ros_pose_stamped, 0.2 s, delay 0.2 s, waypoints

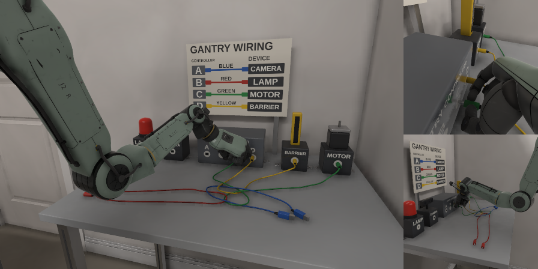R 649 -239 35, 49 -1 -87, -2 -100 0, 0, tips 21 42 128, 27 67 131, 8 54 75, -14 51 68. Base. Camera -195 -396 398, 90 31 -29, 32 -95 -3
pose: {position: {x: 0.6491, y: -0.2386, z: 0.0348}, orientation: {x: 0.967, y: -0.009, z: 0.256, w: 0.001}}
gripper: {position: 0.0000}
thumb: {thumb_x: 0.0212, thumb_y: 0.0416, thumb_z: 0.1283}
index: {index_x: 0.0267, index_y: 0.0672, index_z: 0.1315}
middle: {middle_x: 0.0079, middle_y: 0.0537, middle_z: 0.0755}
ring: {ring_x: -0.0136, ring_y: 0.0514, ring_z: 0.0675}
base: {forward: 0.0000, left: 0.0000, turn_left: 0.000}

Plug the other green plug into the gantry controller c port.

pose: {position: {x: 0.6648, y: -0.2375, z: 0.0357}, orientation: {x: 0.966, y: -0.008, z: 0.260, w: 0.000}}
thumb: {thumb_x: 0.0252, thumb_y: 0.0626, thumb_z: 0.1172}
index: {index_x: 0.0294, index_y: 0.0472, index_z: 0.1182}
middle: {middle_x: 0.0079, middle_y: 0.0537, middle_z: 0.0754}
ring: {ring_x: -0.0136, ring_y: 0.0515, ring_z: 0.0675}
base: {forward: 0.0003, left: 0.0000, turn_left: 0.001}
